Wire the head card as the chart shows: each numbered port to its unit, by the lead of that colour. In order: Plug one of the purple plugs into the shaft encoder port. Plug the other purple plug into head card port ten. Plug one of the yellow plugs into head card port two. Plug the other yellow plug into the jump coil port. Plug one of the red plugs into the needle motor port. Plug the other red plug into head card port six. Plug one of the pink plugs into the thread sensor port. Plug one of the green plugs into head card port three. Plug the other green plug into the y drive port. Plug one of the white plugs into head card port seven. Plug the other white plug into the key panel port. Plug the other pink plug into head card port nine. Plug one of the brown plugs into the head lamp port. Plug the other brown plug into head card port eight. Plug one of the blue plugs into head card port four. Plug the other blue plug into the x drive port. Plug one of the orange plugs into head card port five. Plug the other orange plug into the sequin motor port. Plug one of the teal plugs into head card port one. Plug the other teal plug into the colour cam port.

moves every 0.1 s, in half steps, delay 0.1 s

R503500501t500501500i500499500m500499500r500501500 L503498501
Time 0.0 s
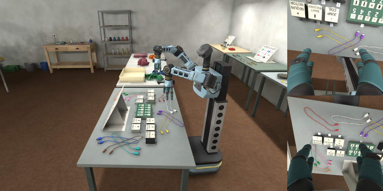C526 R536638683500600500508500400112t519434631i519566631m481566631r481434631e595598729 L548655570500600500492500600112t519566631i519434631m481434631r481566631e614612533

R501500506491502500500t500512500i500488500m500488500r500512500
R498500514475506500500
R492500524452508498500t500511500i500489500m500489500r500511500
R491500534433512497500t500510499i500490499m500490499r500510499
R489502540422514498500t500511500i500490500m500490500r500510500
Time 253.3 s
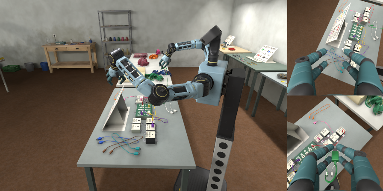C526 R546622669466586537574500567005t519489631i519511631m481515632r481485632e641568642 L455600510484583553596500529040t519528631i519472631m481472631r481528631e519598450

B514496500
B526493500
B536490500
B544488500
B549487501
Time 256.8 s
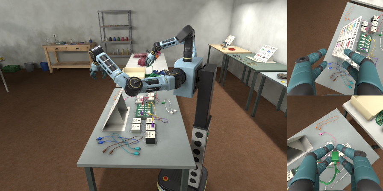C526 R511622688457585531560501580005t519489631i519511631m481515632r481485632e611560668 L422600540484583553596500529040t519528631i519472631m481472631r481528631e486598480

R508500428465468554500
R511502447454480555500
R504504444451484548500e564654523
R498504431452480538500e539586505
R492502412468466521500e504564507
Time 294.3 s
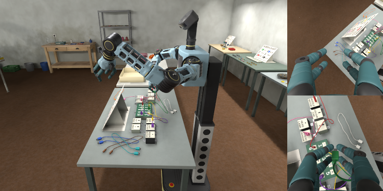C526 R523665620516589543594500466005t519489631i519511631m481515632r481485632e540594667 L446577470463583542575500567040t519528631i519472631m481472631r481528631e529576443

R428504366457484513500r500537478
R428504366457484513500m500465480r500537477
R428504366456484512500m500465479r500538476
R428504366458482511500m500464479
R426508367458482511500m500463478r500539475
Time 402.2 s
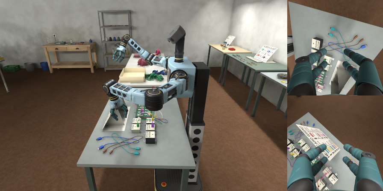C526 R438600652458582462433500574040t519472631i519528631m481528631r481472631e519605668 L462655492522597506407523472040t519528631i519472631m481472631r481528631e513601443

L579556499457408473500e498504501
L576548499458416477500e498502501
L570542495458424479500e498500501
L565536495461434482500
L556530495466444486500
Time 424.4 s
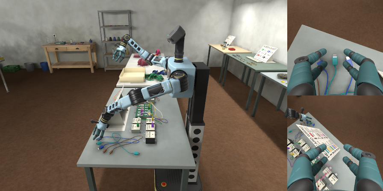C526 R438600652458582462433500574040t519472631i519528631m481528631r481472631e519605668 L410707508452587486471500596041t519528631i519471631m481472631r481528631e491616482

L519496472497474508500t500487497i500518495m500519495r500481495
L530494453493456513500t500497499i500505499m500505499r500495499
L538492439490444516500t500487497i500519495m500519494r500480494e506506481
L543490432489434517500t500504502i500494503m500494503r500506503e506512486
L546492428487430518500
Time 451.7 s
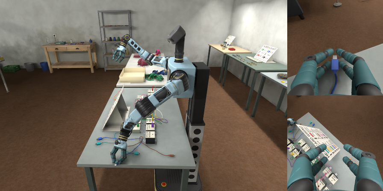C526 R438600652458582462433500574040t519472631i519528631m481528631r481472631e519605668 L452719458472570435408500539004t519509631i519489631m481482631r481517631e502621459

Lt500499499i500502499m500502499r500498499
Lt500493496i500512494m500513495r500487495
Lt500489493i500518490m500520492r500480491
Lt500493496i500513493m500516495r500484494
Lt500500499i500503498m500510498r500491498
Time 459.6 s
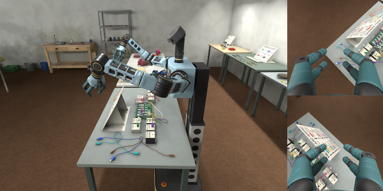C526 R438600652458582462433500574040t519472631i519528631m481528631r481472631e519605668 L429600471463583542574500567040t519528631i519472631m481472631r481528631e522582441

B500501502
B498502510
B497504521
B495507532
B493509542
L503500494 B491511552
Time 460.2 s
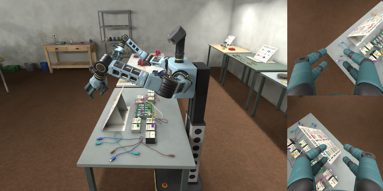C526 R434600644460582460429500570040t519472631i519528631m481528631r481472631e514605663 L435600463460583539570500571040t519528631i519472631m481472631r481528631e529582436

B489513561
B488515568
B487515574
B487516579
B486517583
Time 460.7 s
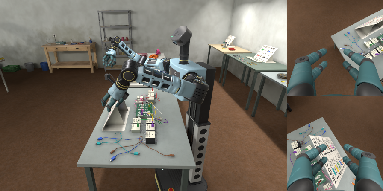C526 R424600603470583452415500553040t519472631i519528631m481528631r481472631e497605640 L464600426453583530553500585040t519528631i519472631m481472631r481528631e562582422

B485518584
B485517583
B486517581
B487516579
B487515574
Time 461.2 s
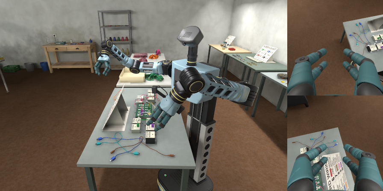C526 R424600547485583446403500526040t519472631i519528631m481528631r481472631e483605605 L515600390446583515526500597040t519528631i519472631m481472631r481528631e609582415

B488514567
B490513559
B492511551
B493509542
B495507531
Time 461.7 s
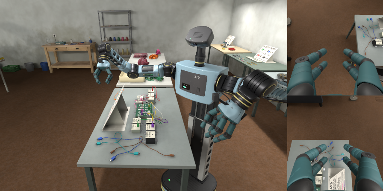C526 R436600505498583444400499503040t519472631i519528631m481528631r481472631e480605575 L561600373444583502503500600040t519528631i519472631m481472631r481528631e646582419

B497504519
B498501508
hold
hold
hold
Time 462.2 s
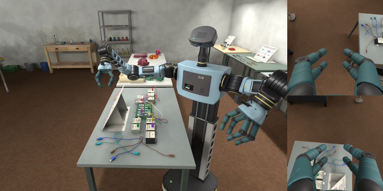C526 R441600494502583444400500496040t519472631i519528631m481528631r481472631e480605567 L573600371444583498497500600040t519528631i519472631m481472631r481528631e656582422

hold
hold
hold
hold
hold
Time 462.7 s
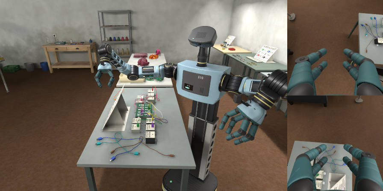C526 R441600495502583444400500497040t519472631i519528631m481528631r481472631e480605567 L573600371444583498497500600040t519528631i519472631m481472631r481528631e656582422

R511526503497496499500
R523558501495492498500
R541600497493486499500
R555626494490482498500
R573640489487476498500
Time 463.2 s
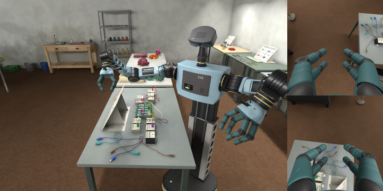C526 R444610494504581441400500492040t519472631i519528631m481528631r481472631e481610571 L573600371444583498497500600040t519528631i519472631m481472631r481528631e656582422

R589636485485470497500
R614608481481458494500
R638574475477446491500
R654540471476438488500
R664518468475434486500
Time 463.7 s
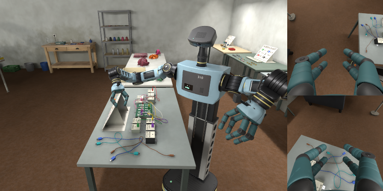C526 R466633490522573436406499467040t519472631i519528631m481528631r481472631e487624585 L573600371444583498497500600040t519528631i519472631m481472631r481528631e656582422

R666506467476432483500
R665500466476430481500
R663498467478430480500
R662498465479430477500
R662502465481432476500
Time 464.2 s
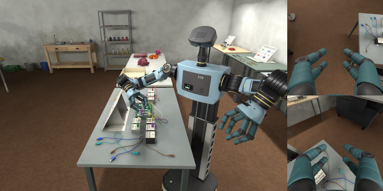C526 R499634483559559444431500428040t519472631i519528631m481528631r481472631e490634580 L573600371444583498497500600040t519528631i519472631m481472631r481528631e656582422

R659514464483434475500
R639550468486442478500
R615588474490452481500
R583626481494466485500
R557648488496478488500t500504500i500496500m500496500r500504500
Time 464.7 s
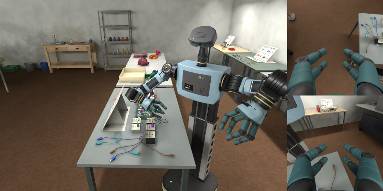C526 R528643477585543469466500406040t519472631i519528631m481528631r481472631e496645565 L573600371444583498497500600040t519528631i519472631m481472631r481528631e656582422

R540662495496486493500t500508499i500489498m500489498r500511498
R534666496497490495500t500504500i500496500m500497500r500504500
R532666497498490496500t500509498i500486497m500487497r500513497
R533666494498490496500t500499500i500502501m500502501r500498501
R533666494498490496500m500503501r500497501
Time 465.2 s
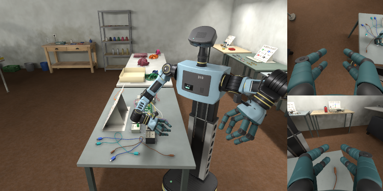C526 R537675475590537478476500403023t519480630i519519630m481519630r481481630e506654562 L573600371444583498497500600040t519528631i519472631m481472631r481528631e656582422

R531662495499490498500
R528642497499492498500
R522612500500494500500
R514570502i500501500
R508534503
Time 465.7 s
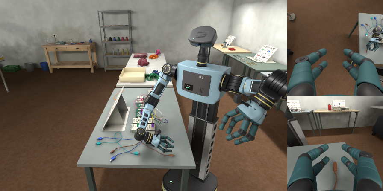C526 R543705474593533484483500401031t519477631i519523631m481524631r481477631e514659551 L573600371444583498497500600040t519528631i519472631m481472631r481528631e656582422

hold
hold
hold
hold
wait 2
R498500501
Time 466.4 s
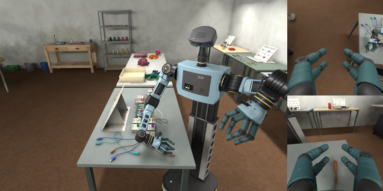C526 R543708474593534484483500401031t519477631i519524631m481524631r481476631e516659550 L573600371444583498497500600040t519528631i519472631m481472631r481528631e656582422

hold
hold
R499498503
hold
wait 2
R497526504500496500500
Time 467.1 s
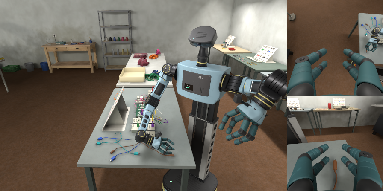C526 R543708473593534484483500401031t519477631i519524631m481524631r481476631e516659549 L573600371444583498497500600040t519528631i519472631m481472631r481528631e656582422

R494550505500492500500
R496560505
R498552505
R500536504
R500522504
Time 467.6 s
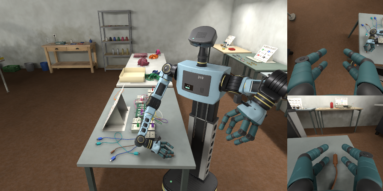C526 R542717474593534487486500401031t519477631i519524631m481524631r481476631e517657541 L573600371444583498497500600040t519528631i519472631m481472631r481528631e656582422

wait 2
R501500502
hold
Rt500504500i500494500m500495500r500505500
hold
Rt500504500m500495500
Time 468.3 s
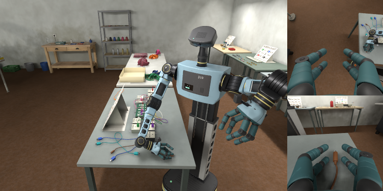C526 R542719474593534487486500401030t519477631i519523631m481523631r481477631e518656538 L573600371444583498497500600040t519528631i519472631m481472631r481528631e656582422

Rt500504500i500494500m500495500r500505500
Rt500504500i500495500m500495500r500505500
Rt500504500i500494500m500495500r500505500
Rt500504500i500494500m500495500r500505500
Rt500504500i500494500m500495500r500505500
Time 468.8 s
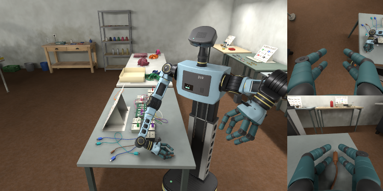C526 R542719474593534487486500401015t519484631i519515631m481516631r481484631e518656538 L573600371444583498497500600040t519528631i519472631m481472631r481528631e656582422

Rt500504500i500494500m500494500r500505500
Rt500504501i500494500m500499500r500500499
Rt500504500i500494499r500500499
Rt500505500i500496500m500500499
Rt500505500
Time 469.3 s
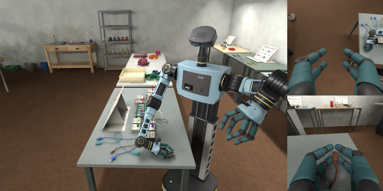C526 R542719474593534487486500401000t519490631i519506631m481514632r481486631e518656538 L573600371444583498497500600040t519528631i519472631m481472631r481528631e656582422

Rt500505500
Rt500499499i500504499m500495499r500506500
Rt500498499m500494499
R499496503i500503499m500493499r500507500
R499490503m500493499r500507499
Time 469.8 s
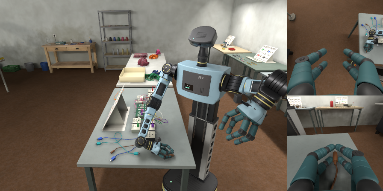C526 R542719474593534487486500401000t519492631i519508631m481514632r481487632e518656538 L573600371444583498497500600040t519528631i519472631m481472631r481528631e656582422

R499480503m500492498r500508498
R499466503
R500454504m500491497r500509497e482504534
R502442504m500490497e479502538
R502446504r500510496e483500532
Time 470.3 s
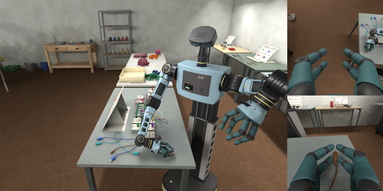C526 R542715474593535487486500401003t519491631i519510631m481513632r481487633e517657542 L573600371444583498497500600040t519528631i519472631m481472631r481528631e656582422

R502462504m500489496e489500517
Rr500511496e496500505
Rm500488495r500511495
Rr500512495
Rm500487494
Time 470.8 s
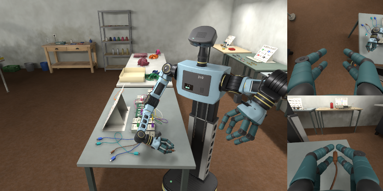C526 R542708474593535487486500401003t519491631i519510631m481513633r481487632e514658547 L573600371444583498497500600040t519528631i519472631m481472631r481528631e656582422

Rr500513494
Rm500486494
Rm500486494r500514494
R500498504
Rm500485493r500515493
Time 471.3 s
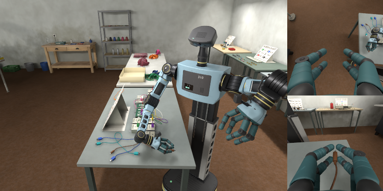C526 R542708474593534487486500401003t519491631i519510631m481512632r481487632e514658547 L573600371444583498497500600040t519528631i519472631m481472631r481528631e656582422

hold
Rm500484493r500516493
hold
Rm500483492r500517492
R499496503
R496474505498504501500
R489448506500510504500m500482491r500518491
R480412506501518506500
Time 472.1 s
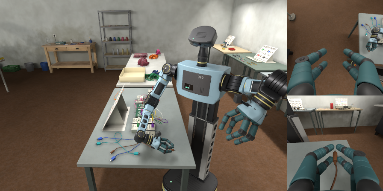C526 R542707474593535487486500401003t519491631i519510631m481512632r481488632e514658548 L573600371444583498497500600040t519528631i519472631m481472631r481528631e656582422

R472386508502526508500r500519491
R463368511502532508500m500481491
R454364511502538508500r500520491
R438370512504546507500m500480491
R425378512503554505500
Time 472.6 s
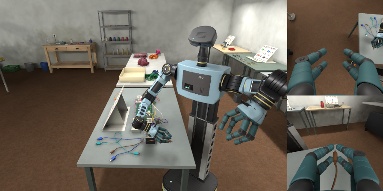C526 R536685475586541471468500405003t519491631i519510631m481512632r481488632e508656565 L573600371444583498497500600040t519528631i519472631m481472631r481528631e656582422

R413388514505560504500m500479490r500521490
R405394516504564503500
R400398516504568503500r500522490
R397400515502570504500e477446577
R396400514502570504500m500478489r500523489e476442571
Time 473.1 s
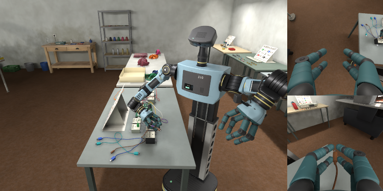C526 R518663476566546440433500426003t519491631i519510631m481512632r481488632e502649582 L573600371444583498497500600040t519528631i519472631m481472631r481528631e656582422

R396400512503570501500
R395400510503568501500m500477489
R395400510500566500500r500524488
R395402507497562499500m500476488
R395404506495558498500
